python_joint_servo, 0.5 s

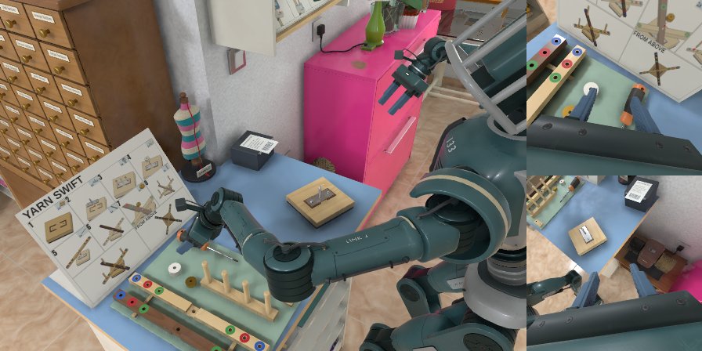R joints 68 85 -55 127 -74 63 -13, 401 -247 238, 38 52 -77, 81 -59 0, 55. L joints 86 59 -100 85 -129 56 69, 616 434 88, 58 28 -76, 45 -89 1, 60. Torso joints 361. Base. Camera -50 834 909, 52 -57 -64, -77 -64 -6
right.servo_j([1.194, 1.491, -0.952, 2.224, -1.299, 1.098, -0.223])
right.gripper.move(0.055)
left.servo_j([1.495, 1.031, -1.746, 1.481, -2.256, 0.969, 1.209])
left.gripper.move(0.060)
torso.move(0.361)
base.move(0.000, 0.000, 0.000)

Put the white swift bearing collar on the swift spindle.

right.servo_j([1.189, 1.495, -0.956, 2.226, -1.302, 1.090, -0.226])
left.servo_j([1.474, 1.006, -1.756, 1.342, -2.194, 1.027, 1.266])
torso.move(0.364)
